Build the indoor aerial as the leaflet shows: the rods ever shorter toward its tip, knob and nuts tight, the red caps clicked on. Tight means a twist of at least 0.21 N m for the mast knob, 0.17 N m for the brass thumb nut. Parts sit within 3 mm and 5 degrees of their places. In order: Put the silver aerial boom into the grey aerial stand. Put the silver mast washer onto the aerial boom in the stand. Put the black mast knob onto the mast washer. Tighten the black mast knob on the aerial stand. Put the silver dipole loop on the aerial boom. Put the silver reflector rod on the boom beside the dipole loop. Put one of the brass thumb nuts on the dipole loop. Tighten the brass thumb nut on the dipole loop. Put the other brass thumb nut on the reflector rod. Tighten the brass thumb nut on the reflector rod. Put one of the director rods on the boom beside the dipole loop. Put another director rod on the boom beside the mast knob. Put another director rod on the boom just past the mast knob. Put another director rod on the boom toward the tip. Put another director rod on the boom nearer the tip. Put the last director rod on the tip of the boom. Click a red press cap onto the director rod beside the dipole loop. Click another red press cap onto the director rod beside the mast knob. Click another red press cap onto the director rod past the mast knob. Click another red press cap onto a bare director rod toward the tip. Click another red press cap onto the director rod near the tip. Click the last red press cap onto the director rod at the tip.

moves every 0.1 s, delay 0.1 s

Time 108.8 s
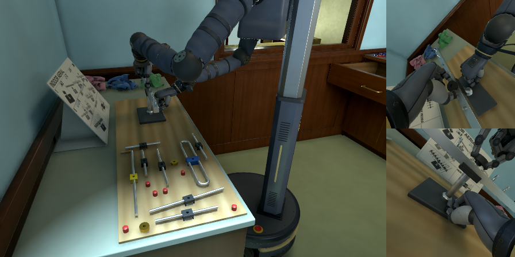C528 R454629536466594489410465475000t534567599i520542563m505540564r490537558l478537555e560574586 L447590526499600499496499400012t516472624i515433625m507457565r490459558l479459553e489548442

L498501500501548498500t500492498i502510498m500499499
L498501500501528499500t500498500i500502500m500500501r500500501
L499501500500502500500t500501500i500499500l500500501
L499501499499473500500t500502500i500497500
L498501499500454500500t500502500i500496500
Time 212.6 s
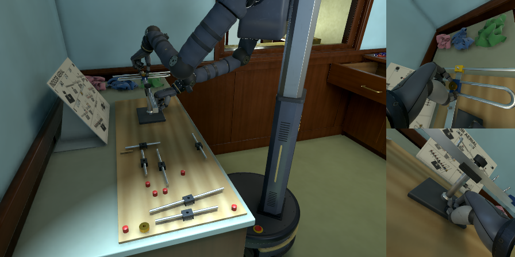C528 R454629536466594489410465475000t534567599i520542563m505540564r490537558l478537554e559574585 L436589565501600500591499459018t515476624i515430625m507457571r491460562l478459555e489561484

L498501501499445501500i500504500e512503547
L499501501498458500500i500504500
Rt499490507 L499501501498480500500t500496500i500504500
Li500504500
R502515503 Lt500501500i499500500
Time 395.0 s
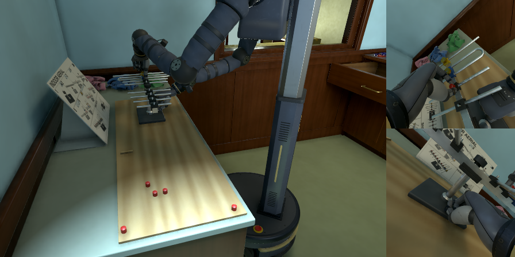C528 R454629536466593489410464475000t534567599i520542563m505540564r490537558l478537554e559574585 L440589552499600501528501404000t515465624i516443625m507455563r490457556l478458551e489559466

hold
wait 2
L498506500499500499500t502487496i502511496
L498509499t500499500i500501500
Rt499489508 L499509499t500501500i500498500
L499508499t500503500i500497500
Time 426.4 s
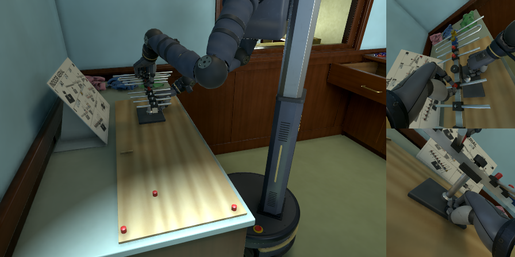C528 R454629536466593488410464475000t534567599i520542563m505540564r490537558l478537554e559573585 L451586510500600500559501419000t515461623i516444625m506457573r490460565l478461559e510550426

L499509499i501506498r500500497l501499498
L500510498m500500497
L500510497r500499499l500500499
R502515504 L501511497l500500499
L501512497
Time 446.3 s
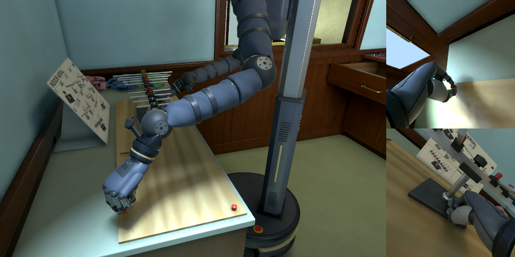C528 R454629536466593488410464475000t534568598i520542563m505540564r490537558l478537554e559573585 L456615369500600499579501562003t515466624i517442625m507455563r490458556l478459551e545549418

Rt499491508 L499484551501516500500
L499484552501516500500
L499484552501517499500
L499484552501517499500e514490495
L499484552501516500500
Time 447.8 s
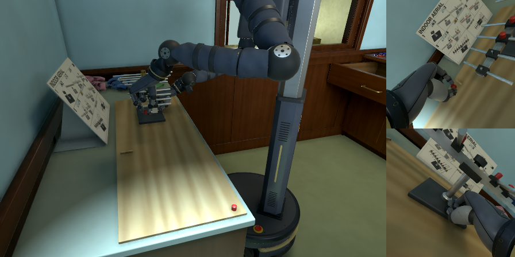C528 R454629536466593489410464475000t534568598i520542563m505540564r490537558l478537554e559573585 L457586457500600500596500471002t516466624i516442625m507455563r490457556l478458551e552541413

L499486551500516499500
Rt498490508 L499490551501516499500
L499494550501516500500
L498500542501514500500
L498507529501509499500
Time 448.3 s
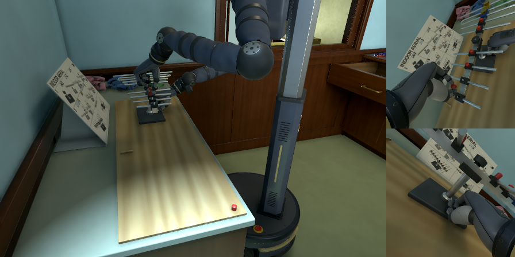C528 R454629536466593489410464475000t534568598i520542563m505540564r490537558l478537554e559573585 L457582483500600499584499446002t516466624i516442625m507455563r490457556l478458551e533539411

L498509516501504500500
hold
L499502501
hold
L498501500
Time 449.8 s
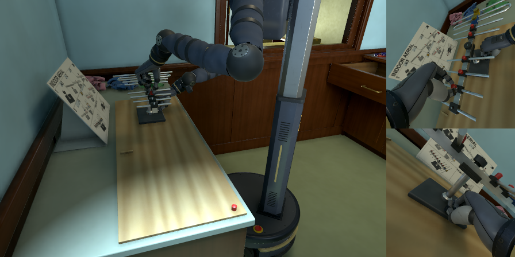C528 R454629536466593489410464475000t534568598i520542563m505540564r490537558l478537554e559573585 L457584485500600500583500444002t516466624i516442625m507455563r490457556l478458551e531541412

L499505499
L498504500500500500500
Rt499491508
L498503500
L499504500
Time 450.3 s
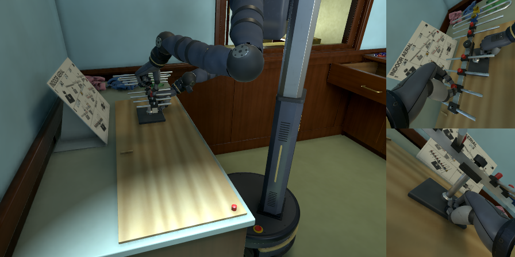C528 R454629536466593489410464475000t534568598i520542563m505540564r490537558l478537554e559573585 L457586485500600500583500444002t516466624i516442625m507455563r490457556l478458551e531541412

L499504501
L498505501
L498505500
hold
L498502500
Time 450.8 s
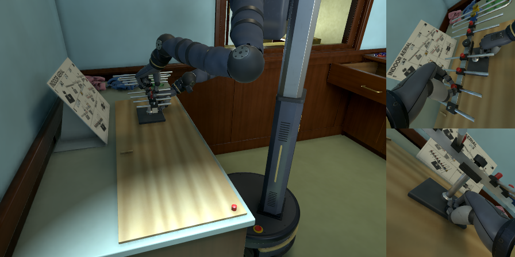C528 R454629536466593488410464475000t534568598i520542563m505540564r490537558l478537554e559573585 L457588485500600500583500444002t516466624i516442625m507455563r490457556l478458551e532542413

hold
hold
Lt502487496i501512496
L499503500t503480492i503519492
L499506500t503479491i503520491
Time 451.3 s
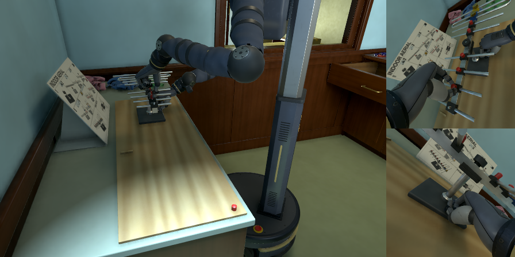C528 R454629536466593488410464475000t534568598i520542563m505540564r490537558l478537554e559573585 L457588485500600500583500444002t516465624i516442625m507455563r490457556l478458551e532542413

L498508500t503478492i504522491
Rt498490508 L498509500t503478492
L499509500
L499509500
R502515503 L499510500
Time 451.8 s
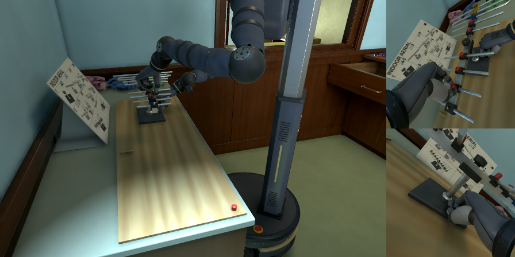C528 R454629536466593489410464475000t534568598i520542563m505540564r490537558l478537554e559573585 L457589485499600500583501444002t516466624i516443625m507455563r490457556l478458551e532543413

R502516503
L499511499t502478492i504521491
Rt499490508
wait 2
L498501500500500499500t501489496i502511496
Lt501500500i500501500
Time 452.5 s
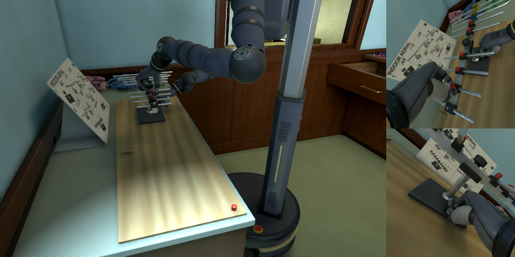C528 R454629536466593488410464475000t534568598i520542563m505540564r490537558l478537554e559573585 L457589485500600500583500444002t516466624i516443625m507455563r490457556l478458551e532542413

L498503500500500499500t500502500i500499500
Lt500502500i500497500
R502515504 Lt500503500i500497500
L498501500t500505500i499494500m500500502r500501502l500501501
Lt500504500i499493500m500503504r500503503l501503503
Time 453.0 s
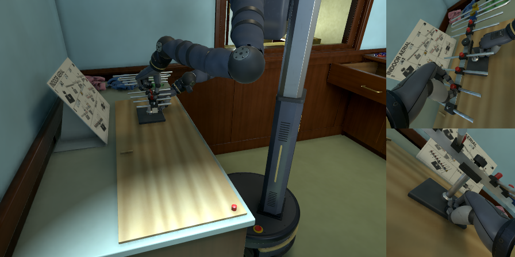C528 R454629536466593488410464475000t534568598i520542563m505540564r490537558l478537554e559573585 L457589485500600500583500444007t516470624i516440625m507455563r490457556l478458551e532542413

Rt499490508 Li499494500m500500505r500501505l501502505
Li500498500m500502505r500501503e503504503
L498501500t499500500m499500507r500499505l500500502e510517512
Lr500501505l500499503e515527520
Lm500499504e516530525
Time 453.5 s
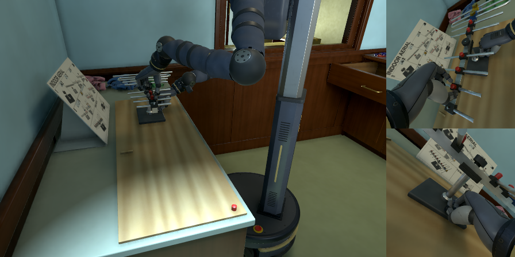C528 R454629536466593488410464474000t534567598i520542563m505540564r490537558l478537554e559573585 L457589485500600500583500444013t515473624i515433625m506457571r490459562l478461556e536549418

Lm500499502r500500502l500500503e515530528
Lr500500501e513528531
Le512526533
Le510525534
Le508523535
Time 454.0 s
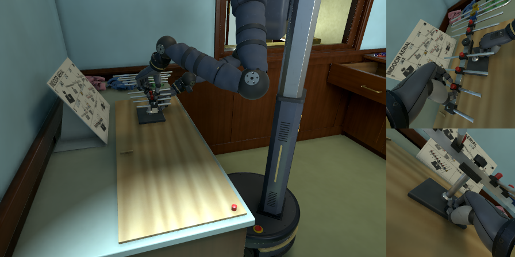C528 R454629536466593488410464474000t534567598i520542563m505540564r490537558l478537554e559573585 L457589485500600500583500444013t515473624i515433625m506456574r490460566l478461559e543564435

Le505515526
hold
hold
L498491496t500501500i499499500
L497481490
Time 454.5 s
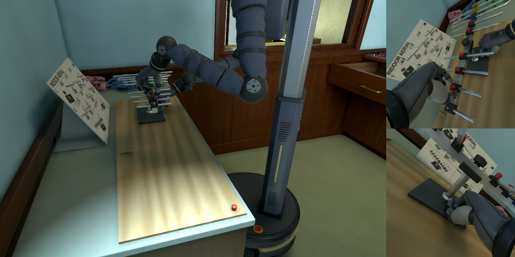C528 R454629536466593488410464474000t534567598i520542563m505540564r490537558l478537554e559573585 L457589485500600500583500444013t515473624i515433625m506456574r490460566l478461559e544568441

L496482474i500499500e497492486
L498489458500501499500e507489482
Rt498491508 L508499451e522487483
L518507451e535488488
L524512453
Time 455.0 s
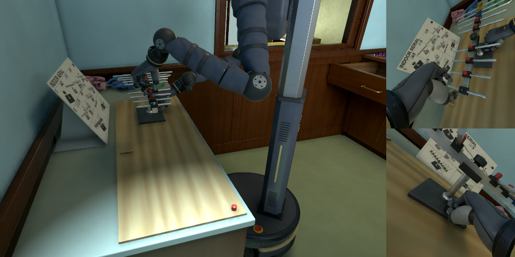C528 R454629536466593488410464474000t534567599i520542563m505540564r490537558l478537554e559573585 L461583463500600500582500443014t515474624i515432625m506456574r490460566l478461559e551562433

L525514455
L526515456
L527516457
L528516458
L529516458
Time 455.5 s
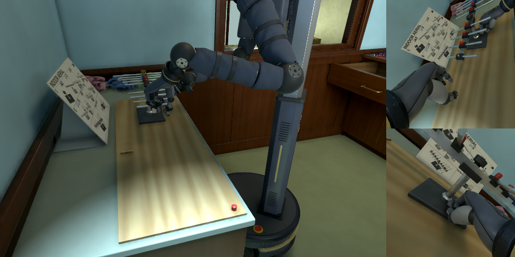C528 R454629536466593488410464474000t534567599i520542563m505540564r490537558l478537554e559573585 L475590440500600500582500443014t515474624i515432625m506456574r490460566l478461559e571554433

L529517458e523491505
L529517458
L529517459
L528516459
L528516458
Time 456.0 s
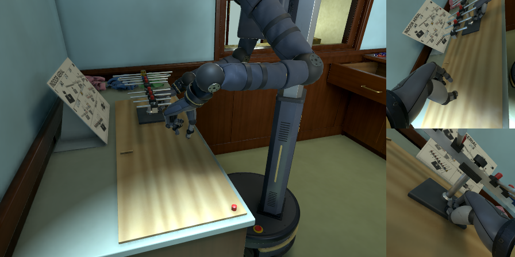C528 R454629536466593488410464474000t534567599i520542563m505540564r490537558l478537554e559573585 L493598417500600500583500444014t515474624i515432625m506456574r490460566l478461559e581549434

L529517458
L529517459
L529516459
L529516458499500500500
L529516458
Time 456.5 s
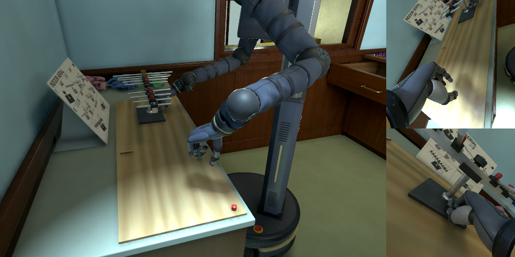C528 R454629536466593488410464474000t534567599i520542563m505540564r490537558l478537554e559573585 L510607394500600500583500444014t515474624i515432625m506456574r490460566l478461559e582546431

L528516460
L525516463
L518517473
Rt499491508 L510516484
L504510493
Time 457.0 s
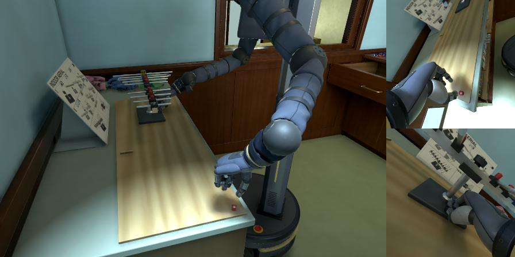C528 R454629536466593488410464474000t534567599i520542563m505540564r490537558l478537554e559573585 L524616375500600500583500444015t515474624i515432625m506456574r490460566l478461559e574544424

hold
hold
hold
hold
hold
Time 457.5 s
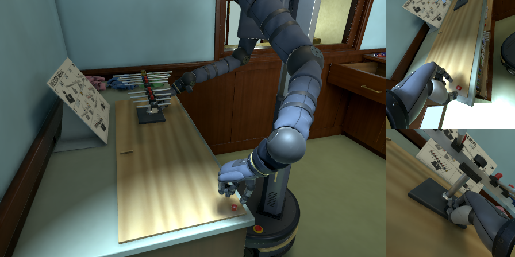C528 R454629536466593488410464474000t534568599i520542563m505540564r490537558l478537554e559573585 L525618374500600499583499443015t515474624i515432625m506456574r490460566l478461559e574544424

L498509501501500500500
L498518501
L498519501
L498515500t501496500i500504500
L499509501i500505500
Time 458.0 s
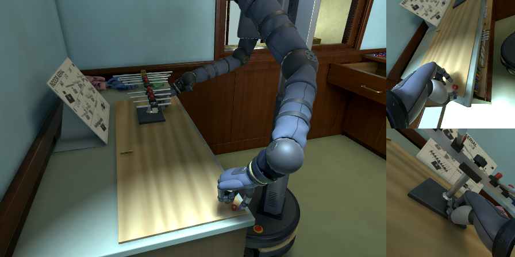C528 R454629536466593488410464474000t534568599i520542563m505540564r490537558l478537554e559573585 L525625374500600500582500443013t515473624i515433625m506456574r490460566l478461559e570547423

Lt500496500i500505500
Lt500496500i500505500
L498500500i500505500
Lt500496500i501505500
L498501500500499500500t500496500i501506500
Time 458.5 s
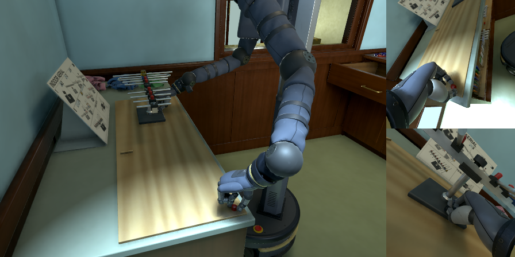C528 R454629536466593488410464474000t534568599i520542563m505540564r490537558l478537554e559573585 L525626374500600500582500443004t515468624i516440626m506456574r490460566l478461559e569547423

Lt500499499i500503499
Lt500495498i500506497m500500499r500500499l501500499
L498499500t501490497i502510496m500500497r500500497l501500497
L497489502t501488497
L494479507m500500497r500500497l501500497
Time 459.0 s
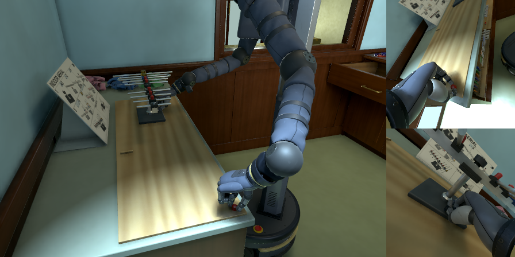C528 R454629536466593488410464474000t534568599i520542563m505540564r490537558l478537554e559573585 L525624375500600500583500444002t515466624i517442625m506456572r490460564l479461557e571547424

Rt498490507 L486478521i501510497m500500497r500500497l501499498
L477481534i501511496m500500497l501499498
L472483540m500500497r500500497l500500498
L471484542
Rt498491508 L470484542m500500497r500499497l500500498
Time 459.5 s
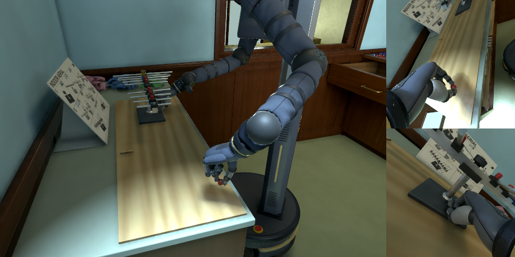C528 R454629536466593488410464474000t534567598i520542563m505540564r490537558l478537554e559573585 L513613392500600500583500444002t515466624i516442625m506456568r490460560l479460554e582548432

L470484542
L470484542t502489497m500500497r500499498l500499498
L471484543
L471484543i502510497m500499497r500499499l500499499
L471484542
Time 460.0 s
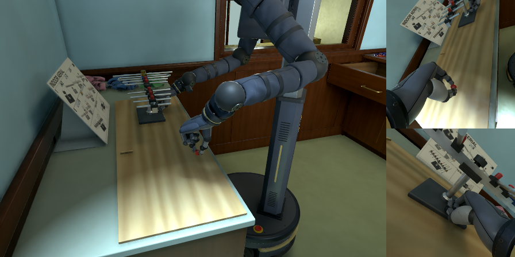C528 R454629536466593488410464474000t534567598i520542563m505540564r490537558l478537554e559573585 L498603416500600500583500444002t516466624i516442625m506456564r490459557l478459551e584550437

L471485542
L470485542500500499500t501490497r499499499l500499500
L470484542
L470484542e480513501
R503515504 L471484542e476515501
